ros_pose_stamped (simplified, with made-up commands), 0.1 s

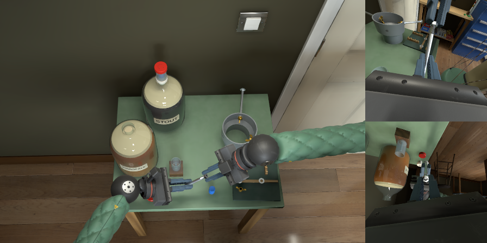R 631 229 206, 1 71 -71, -94 -24 -25, 13. L 633 291 144, 0 -94 -35, -100 0 -1, 8. Base. Camera 299 372 1297, 44 -8 -90, -19 -98 0
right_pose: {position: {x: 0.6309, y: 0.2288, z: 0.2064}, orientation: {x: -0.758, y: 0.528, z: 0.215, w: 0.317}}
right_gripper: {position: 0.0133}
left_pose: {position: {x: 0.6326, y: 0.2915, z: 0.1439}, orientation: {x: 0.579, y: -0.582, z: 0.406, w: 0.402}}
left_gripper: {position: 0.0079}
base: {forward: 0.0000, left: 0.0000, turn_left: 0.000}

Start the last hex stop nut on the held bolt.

right_pose: {position: {x: 0.6326, y: 0.2291, z: 0.2056}, orientation: {x: -0.603, y: 0.700, z: 0.286, w: 0.253}}
right_gripper: {position: 0.0000}
left_pose: {position: {x: 0.6327, y: 0.2913, z: 0.1445}, orientation: {x: 0.579, y: -0.580, z: 0.407, w: 0.404}}
left_gripper: {position: 0.0000}
